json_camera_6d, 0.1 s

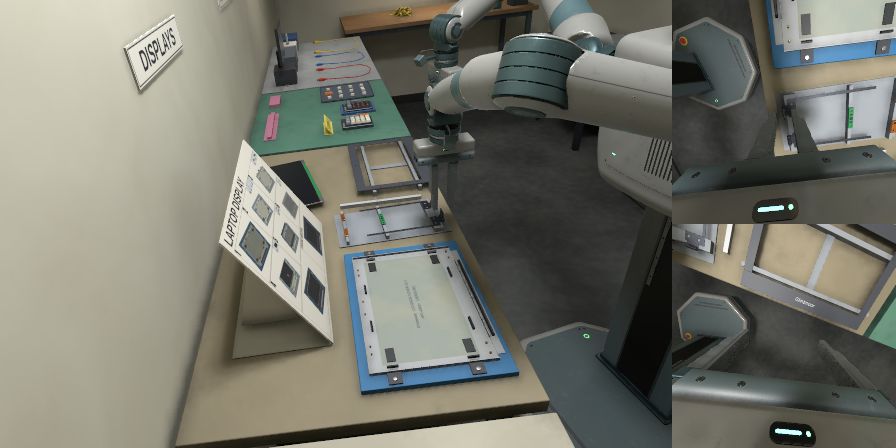R 322 -302 1352, 11 83 54, -27 -50 82, 128. L 259 -52 1114, 11 83 55, -99 14 -2, 28. Base. Camera 660, -11 -83 -55
{"right": {"position": [0.322, -0.302, 1.352], "rotation": [-0.955, 0.241, -0.171, -0.274, -0.501, 0.821], "gripper": 0.128}, "left": {"position": [0.259, -0.052, 1.114], "rotation": [0.098, 0.538, -0.837, -0.989, 0.144, -0.024], "gripper": 0.028}, "base": [0.000, 0.000, 0.000]}

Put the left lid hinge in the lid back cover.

{"right": {"position": [0.322, -0.302, 1.352], "rotation": [-0.955, 0.240, -0.172, -0.274, -0.502, 0.821], "gripper": 0.128}, "left": {"position": [0.261, -0.043, 1.119], "rotation": [0.098, 0.538, -0.838, -0.989, 0.144, -0.024], "gripper": 0.028}, "base": [0.000, 0.000, 0.000]}
